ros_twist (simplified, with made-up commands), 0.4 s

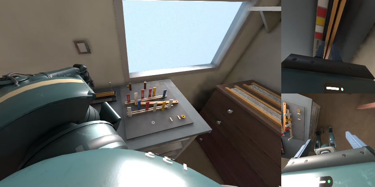R 390 -145 472, 0 0 -100, 0 -100 0, 110. L 172 701 64, -1 0 -100, 51 86 0, 22. Base. Head 47 42. Camera 86 61 548, 51 54 -67, 73 -68 0

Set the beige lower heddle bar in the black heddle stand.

right_twist: {linear: {x: 0.000, y: 0.000, z: 0.000}, angular: {x: 0.00, y: 0.00, z: 0.00}}
right_gripper: {position: 0.110}
left_twist: {linear: {x: 0.003, y: 0.000, z: -0.001}, angular: {x: 0.00, y: 0.00, z: -0.07}}
left_gripper: {position: 0.000}
cmd_vel: {linear: {x: 0.000, y: 0.000}, angular: {z: 0.000}}
head: {pan: 0.00, tilt: 0.00}
